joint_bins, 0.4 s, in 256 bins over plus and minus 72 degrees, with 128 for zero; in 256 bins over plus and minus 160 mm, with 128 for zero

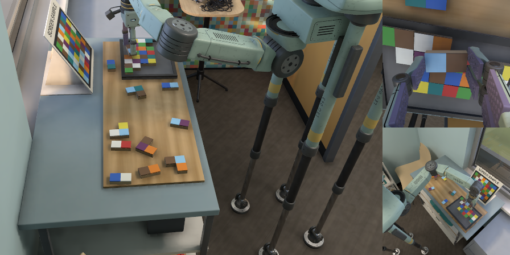R joints -6 105 86 94 74 93 -87, 610 -357 76, -1 1 -100, -4 -100 -1, 55. Torso joints 583. Base. Camera 943 936 879, -32 -68 -66, -93 35 9

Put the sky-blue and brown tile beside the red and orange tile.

136 126 130 119 130 128 142 97 128 128 128 128
